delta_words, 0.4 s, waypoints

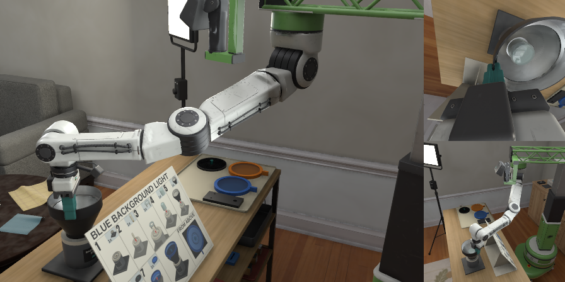R -379 591 963, 0 100 0, -11 0 99, 4. Base. Camera 1608, 0 36 93, 100 -1 0

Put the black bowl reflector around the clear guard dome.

R right 0 tipaway 0 open 16
